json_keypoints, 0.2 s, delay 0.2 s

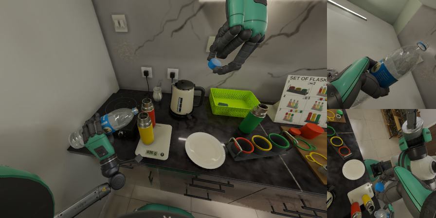R 388 -65 458, 27 33 -91, -79 -47 -40, 23, tips 15 27 124, 24 65 125, 6 65 125, -10 43 56, -22 42 51. L 350 313 205, 87 49 1, 15 -25 -96, 56, tips 15 -13 124, 20 -91 128, 3 -78 126, -12 -83 121, -28 -86 109. Base. Head 10 40. Camera 100 15 552, 73 13 -67, 17 -99 -1
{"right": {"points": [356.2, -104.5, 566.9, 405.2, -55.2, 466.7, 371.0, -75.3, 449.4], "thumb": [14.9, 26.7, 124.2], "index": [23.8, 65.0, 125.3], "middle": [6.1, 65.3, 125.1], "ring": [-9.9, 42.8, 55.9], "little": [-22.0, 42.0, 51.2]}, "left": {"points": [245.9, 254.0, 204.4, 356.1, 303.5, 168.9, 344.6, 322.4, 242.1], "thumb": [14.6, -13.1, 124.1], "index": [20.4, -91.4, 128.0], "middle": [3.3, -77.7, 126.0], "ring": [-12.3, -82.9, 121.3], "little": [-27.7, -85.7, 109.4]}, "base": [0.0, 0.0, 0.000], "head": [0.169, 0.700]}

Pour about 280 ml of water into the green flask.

{"right": {"points": [355.6, -105.1, 567.0, 398.7, -59.2, 463.9, 376.3, -72.4, 452.6], "thumb": [17.0, 47.8, 118.1], "index": [21.9, 54.2, 122.4], "middle": [6.1, 55.8, 121.1], "ring": [-9.9, 43.0, 55.7], "little": [-21.7, 42.0, 51.1]}, "left": {"points": [245.4, 253.6, 206.4, 354.3, 305.0, 177.9, 345.5, 320.0, 236.3], "thumb": [16.0, -48.2, 117.2], "index": [20.7, -83.4, 129.0], "middle": [4.3, -64.2, 122.8], "ring": [-12.3, -83.4, 121.2], "little": [-27.8, -85.7, 109.4]}}
